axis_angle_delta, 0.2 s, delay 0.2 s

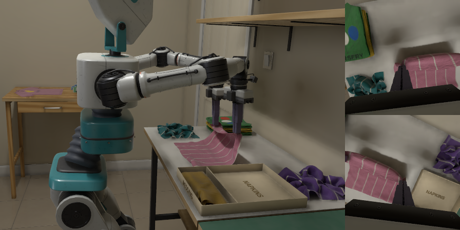R 545 -78 145, 5 0 -100, 24 -97 2, 2. L 546 163 111, 5 0 -100, -1 -100 0, 2. Base. Camera -30 -1318 513, 23 94 -23, 97 -23 5

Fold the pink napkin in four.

right position: 2.4 0.0 -2.4; rotation: -0.08 -0.97 -0.25 0.2; gripper: 0.0
left position: 2.5 0.0 -2.2; rotation: 0.22 -0.97 0.06 0.3; gripper: 0.0
base: 0.0 0.0 0.0
